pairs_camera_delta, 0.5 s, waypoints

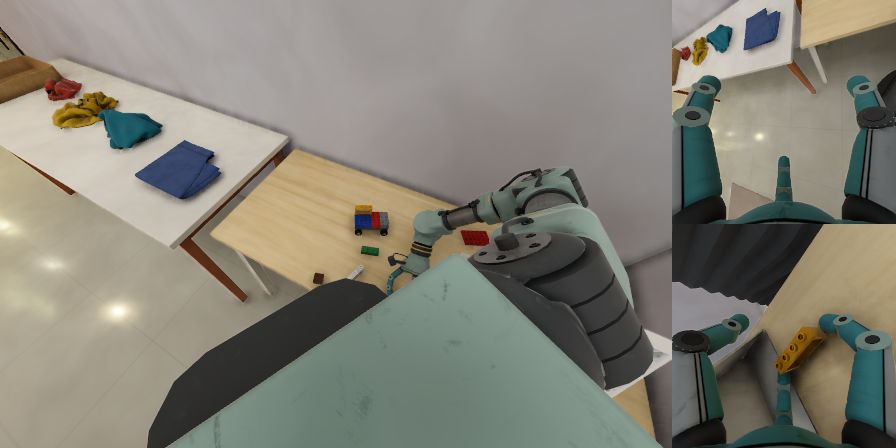R 216 234 710, -25 96 11, 21 -6 98, 88, tips 0 -52 147, 45 26 146, -45 26 146. L -565 184 188, -5 -23 97, 99 10 8, 142, tips 0 82 147, 71 -41 147, -71 -41 147. Base. Head -32 55. Camera 756, 0 -57 -82

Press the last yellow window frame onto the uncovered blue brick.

R: position x=+0 y=+0 z=+0 grip=-36 thumb thumb_x=+0 thumb_y=+20 thumb_z=-3 index index_x=-22 index_y=-13 index_z=-4 middle middle_x=+22 middle_y=-13 middle_z=-4 | L: position x=+0 y=+0 z=+0 rotation rx=+0.0 ry=-0.1 rz=+0.0 | base forward=+0 left=+0 turn_left=+0.0
